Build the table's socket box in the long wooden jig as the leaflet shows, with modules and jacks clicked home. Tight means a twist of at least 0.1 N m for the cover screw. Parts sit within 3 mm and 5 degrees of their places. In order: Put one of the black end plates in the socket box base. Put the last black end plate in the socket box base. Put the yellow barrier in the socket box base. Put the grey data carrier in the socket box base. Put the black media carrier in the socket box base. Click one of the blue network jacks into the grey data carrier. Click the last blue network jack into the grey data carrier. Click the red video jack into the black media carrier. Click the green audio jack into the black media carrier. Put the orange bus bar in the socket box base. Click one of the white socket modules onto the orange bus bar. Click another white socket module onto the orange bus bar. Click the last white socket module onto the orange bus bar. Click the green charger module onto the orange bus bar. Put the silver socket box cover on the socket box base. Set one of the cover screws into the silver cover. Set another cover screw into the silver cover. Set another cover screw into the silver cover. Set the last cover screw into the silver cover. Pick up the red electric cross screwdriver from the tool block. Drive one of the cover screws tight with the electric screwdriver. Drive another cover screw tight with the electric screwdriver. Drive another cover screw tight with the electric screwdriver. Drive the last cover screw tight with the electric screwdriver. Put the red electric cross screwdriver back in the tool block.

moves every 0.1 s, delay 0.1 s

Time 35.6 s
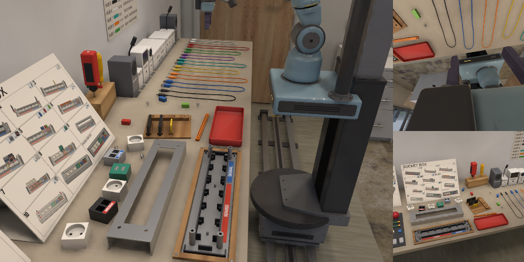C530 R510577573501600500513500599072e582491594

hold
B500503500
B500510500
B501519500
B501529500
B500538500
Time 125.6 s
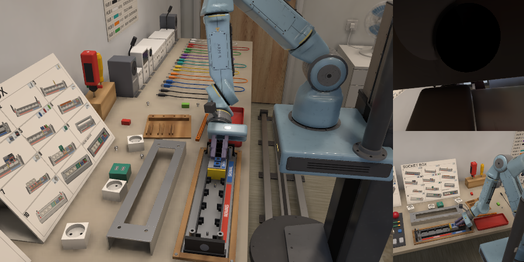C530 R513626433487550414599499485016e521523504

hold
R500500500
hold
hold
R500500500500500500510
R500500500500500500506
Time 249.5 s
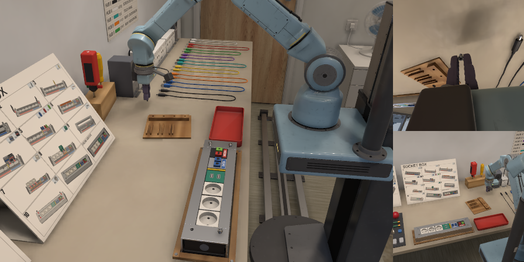C530 R457628527500600500520500598009e521526522

R506491444500511500500
R507492443500510499500
R508494443500510499500e505492469
R508495443500510500500
R509496443500510500500
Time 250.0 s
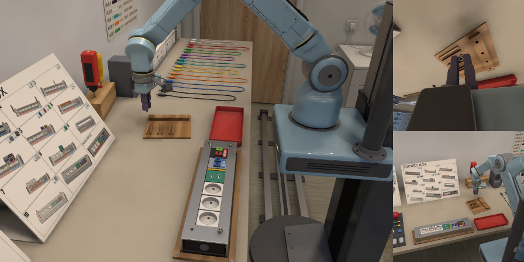C530 R461623496501600501539499592009e524520503

R510496443500511500500
R511496444500511500500
R512497444499510500500
R512498443499510500500
R513498443500510500500
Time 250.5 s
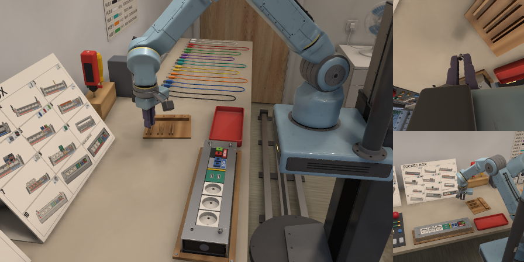C530 R467621465500600501557499582009e528518484

R514498443500510500500
R514498445500510500500
R515499445500510500500
R516499444500510500500
R517499445500510500500
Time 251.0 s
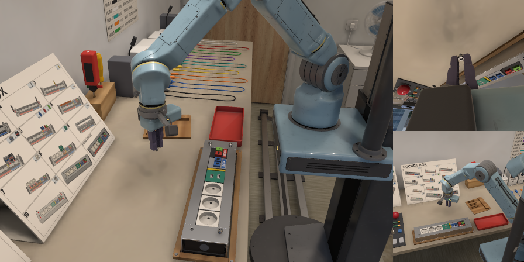C530 R475620433500600501572499569009e533520465

R517500445500510500500
R518500445500510500500
R519501446499510500500
R519501446499510500500
R520503446500510500500
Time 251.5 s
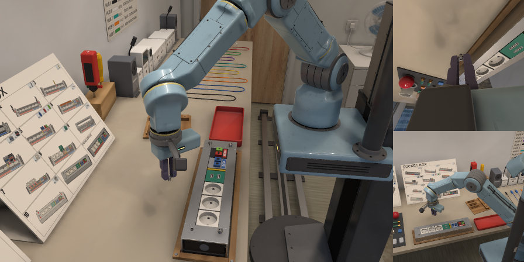C530 R485620403500600501584499554009e540526446

R521504447500510500500
R520504452500510500500
R518505458500508500500
R512506470500505501500
R507505483499503501500
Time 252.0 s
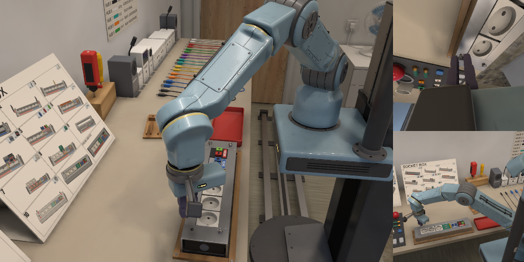C530 R496623376500600502592499538009e547536430

R503504492499502500500
R501502497
hold
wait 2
R500501500
hold
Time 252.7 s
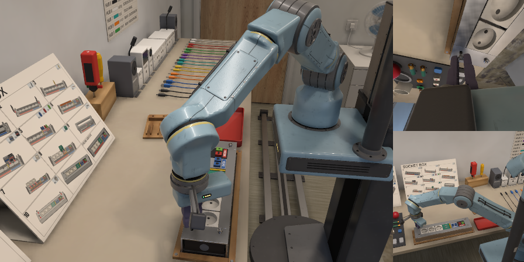C530 R497624373500600501593500536009e548539428

hold
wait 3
R500502501499500500500
R500504501
R500505500
R500505499
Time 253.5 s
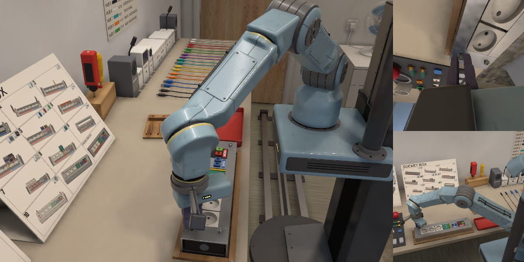C530 R497625373500600500593500536009e548539428

hold
hold
R500500500500500500510
R500500500500500500506
hold
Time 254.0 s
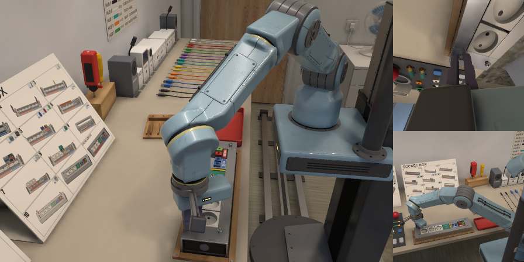C530 R497626373500600500593500536011e548540427

hold
R500500500
R499500500
R498500500
R498497500
R499493500
R499485502500501500500
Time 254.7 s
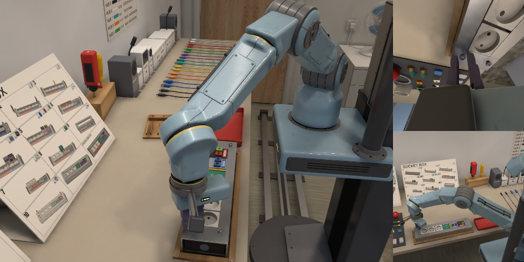C530 R496626373500600500593500536015e548540427

R497478506499503499540
R490474519495508498540
R483476534492513498540
R479478543490517498533
R477482547489519498500
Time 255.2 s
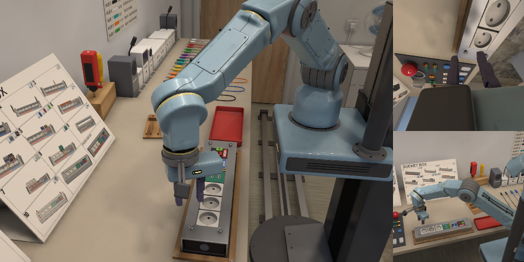C530 R492615382501600493597500525038e547530436

R476485548489519498500
R476487549489519499500
R475489550489520500500
R474490551489520501500
R474491551489520502500e493484541
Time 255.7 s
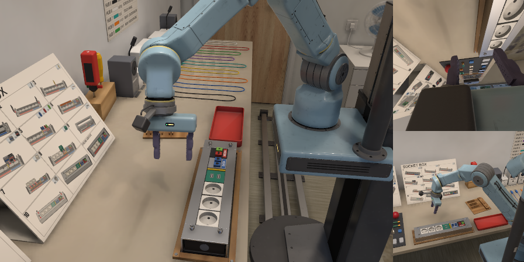C530 R479606408497596472599500488058e543516457

R474491551489520504500
R473492551489519504500
R474493551489519505500
R474493552490520506500
R474493553491520506500
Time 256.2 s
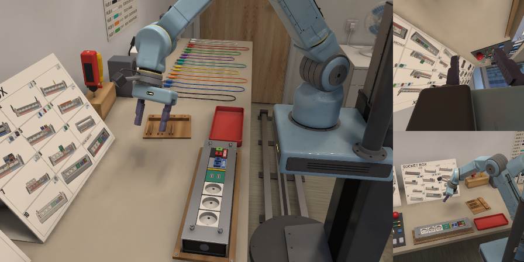C530 R464602436477587457588499452058e540509478

R474494552491519507500
R474495552491519508500
R476495549493518508500
R479496543494516507500
R481496539495515507500
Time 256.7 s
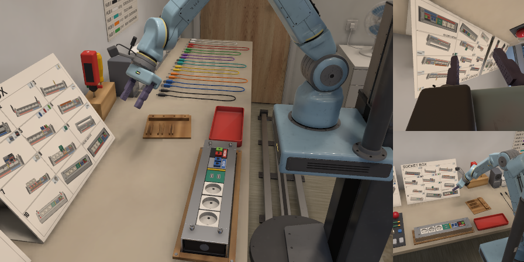C530 R450599465450575457564499423058e538507499

R484497535496513506500
R486498531497511506500e498502513
R486498529497510506500e498501497
R483497535496513507500
R479496545496516509500
